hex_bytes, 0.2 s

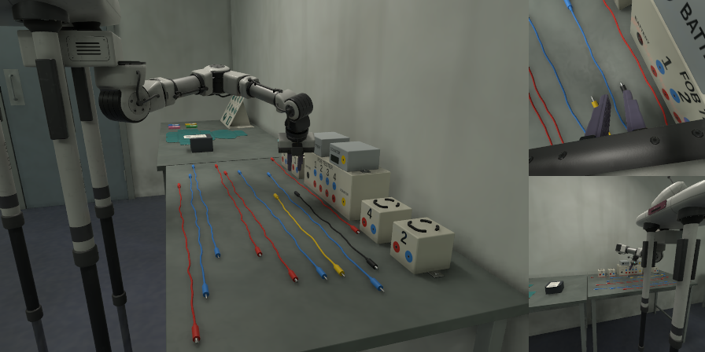R 95 313 1139, -1 91 41, 100 0 1, 20. Base. Camera 1239, 0 29 96, 100 1 0

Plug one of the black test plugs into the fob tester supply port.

75086996C89A82169AD11800800800
